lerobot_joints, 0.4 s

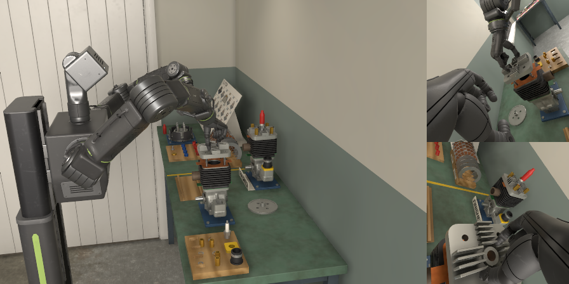R joints 139 24 -124 108 111 -38 32, 482 5 256, 0 -1 -100, 73 69 -1, 24, tips 13 14 105, 13 64 105, 5 38 53, -9 35 48, -18 35 43. L joints 103 75 -77 108 131 -66 -33, 449 230 311, 11 -29 -95, -35 88 -31, 18, tips 14 -18 90, 14 -60 91, 5 -36 62, -8 -34 55, -18 -32 50. Torso joints 621. Base. Camera 230 -1392 776, 17 93 -34, 98 -18 -2
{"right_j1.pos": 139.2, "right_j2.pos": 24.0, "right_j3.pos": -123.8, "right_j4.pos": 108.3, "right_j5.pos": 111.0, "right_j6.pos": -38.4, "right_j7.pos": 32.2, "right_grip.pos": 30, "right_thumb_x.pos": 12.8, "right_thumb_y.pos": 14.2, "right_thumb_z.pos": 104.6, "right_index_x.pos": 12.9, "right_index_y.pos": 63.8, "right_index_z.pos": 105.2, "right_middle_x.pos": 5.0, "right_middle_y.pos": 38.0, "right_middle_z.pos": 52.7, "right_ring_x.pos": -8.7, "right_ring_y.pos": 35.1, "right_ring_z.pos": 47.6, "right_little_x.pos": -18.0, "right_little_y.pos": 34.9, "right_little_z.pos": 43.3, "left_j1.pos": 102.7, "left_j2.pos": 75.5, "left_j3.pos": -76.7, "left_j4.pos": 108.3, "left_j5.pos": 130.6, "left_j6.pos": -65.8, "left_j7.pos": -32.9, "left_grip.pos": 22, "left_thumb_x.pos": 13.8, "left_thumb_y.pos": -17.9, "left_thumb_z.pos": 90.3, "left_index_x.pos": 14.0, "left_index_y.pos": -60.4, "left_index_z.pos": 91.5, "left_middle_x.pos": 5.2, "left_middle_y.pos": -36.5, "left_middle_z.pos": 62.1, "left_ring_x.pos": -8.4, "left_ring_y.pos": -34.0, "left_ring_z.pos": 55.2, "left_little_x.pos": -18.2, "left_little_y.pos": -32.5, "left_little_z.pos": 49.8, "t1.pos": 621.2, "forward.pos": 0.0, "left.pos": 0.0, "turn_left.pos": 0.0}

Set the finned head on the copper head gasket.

{"right_j1.pos": 138.9, "right_j2.pos": 24.0, "right_j3.pos": -124.6, "right_j4.pos": 109.1, "right_j5.pos": 109.7, "right_j6.pos": -37.3, "right_j7.pos": 33.3, "right_grip.pos": 11, "right_thumb_x.pos": 14.8, "right_thumb_y.pos": 38.8, "right_thumb_z.pos": 98.4, "right_index_x.pos": 15.6, "right_index_y.pos": 39.7, "right_index_z.pos": 98.3, "right_middle_x.pos": 5.0, "right_middle_y.pos": 38.0, "right_middle_z.pos": 52.7, "right_ring_x.pos": -8.9, "right_ring_y.pos": 35.3, "right_ring_z.pos": 47.4, "right_little_x.pos": -17.7, "right_little_y.pos": 34.9, "right_little_z.pos": 43.2, "left_j1.pos": 102.7, "left_j2.pos": 75.5, "left_j3.pos": -76.7, "left_j4.pos": 108.3, "left_j5.pos": 130.7, "left_j6.pos": -65.8, "left_j7.pos": -32.9, "left_grip.pos": 23, "left_thumb_x.pos": 13.8, "left_thumb_y.pos": -17.8, "left_thumb_z.pos": 90.3, "left_index_x.pos": 14.1, "left_index_y.pos": -60.1, "left_index_z.pos": 91.4, "left_middle_x.pos": 5.2, "left_middle_y.pos": -36.5, "left_middle_z.pos": 61.7, "left_ring_x.pos": -8.4, "left_ring_y.pos": -34.2, "left_ring_z.pos": 55.3, "left_little_x.pos": -17.4, "left_little_y.pos": -32.7, "left_little_z.pos": 50.1, "t1.pos": 621.4, "forward.pos": 0.1, "left.pos": 0.0, "turn_left.pos": 0.0}
